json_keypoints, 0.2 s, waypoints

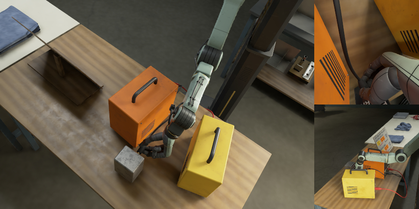R 174 685 83, 76 38 -53, -59 5 -81, 14, tips 19 38 148, 30 72 150, 7 70 149, -13 52 68. Base. Camera 49 1135 1118, 14 -55 -83, -91 -40 12
{"arm": {"points": [83.4, 638.6, 146.3, 184.3, 683.7, 96.5, 164.2, 685.5, 69.0], "thumb": [19.1, 37.9, 148.1], "index": [30.3, 72.3, 149.6], "middle": [7.2, 70.0, 149.2], "ring": [-13.5, 52.0, 67.7]}, "base": [0.0, 0.0, 0.000]}

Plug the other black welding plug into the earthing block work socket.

{"arm": {"points": [88.0, 638.6, 128.6, 184.3, 684.5, 72.5, 172.3, 685.3, 56.3], "thumb": [22.8, 64.5, 138.9], "index": [27.9, 56.7, 143.6], "middle": [6.8, 57.7, 143.0], "ring": [-13.5, 52.1, 67.7]}}
